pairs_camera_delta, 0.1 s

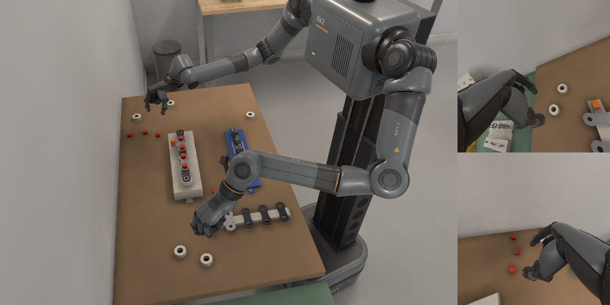R -295 -175 1503, -11 92 38, -88 -27 40, 30, tips 16 14 123, 26 79 125, 6 43 75, -13 40 66. L -51 210 1022, 1 72 69, 82 -41 41, 30, tips 17 -14 124, 26 -78 125, 6 -44 75, -13 -40 67. Base. Camera 1012, -2 -72 -69

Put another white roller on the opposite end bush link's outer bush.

R: position x=-40 y=-3 z=+36 rotation rx=-2.2 ry=+2.4 rz=+3.7 grip=+1 thumb thumb_x=+0 thumb_y=+0 thumb_z=+0 index index_x=+0 index_y=+0 index_z=+0 middle middle_x=+0 middle_y=+0 middle_z=+0 ring ring_x=+0 ring_y=+0 ring_z=+0 | L: position x=+0 y=+0 z=+0 grip=-1 thumb thumb_x=+0 thumb_y=+0 thumb_z=+0 index index_x=+0 index_y=+0 index_z=+0 middle middle_x=+0 middle_y=+0 middle_z=+0 ring ring_x=+0 ring_y=+0 ring_z=+1 | base forward=+0 left=+0 turn_left=+0.0
